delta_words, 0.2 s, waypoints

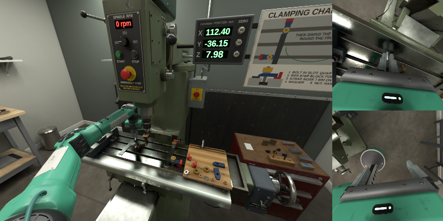R 538 171 -30, 0 100 0, 85 0 -53, 110. L -225 525 728, 0 100 -2, 100 0 -4, 8. Base. Head 32 24. Camera 552, 0 41 91, 100 0 0

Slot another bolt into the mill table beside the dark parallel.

R right 0 L right 0 tipaway 0 open 16 B500500500
